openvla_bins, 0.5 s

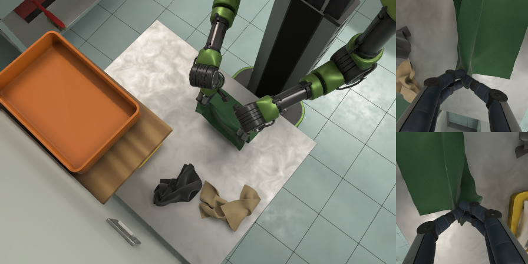R 31 -117 1310, -16 44 89, -68 60 -42, 0, tips 0 -7 143, 12 4 146, -12 6 146. L 169 12 1271, -16 43 89, 68 -60 41, 0, tips 0 9 145, 12 -3 146, -12 -4 146. Base. Camera 2141, 0 -28 -96

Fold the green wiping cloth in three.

145 117 151 97 100 137 0 128 128 128 128 128 128 128 128 128 145 117 151 96 98 137 0 128 128 128 128 128 128 128 128 128 128 128 128
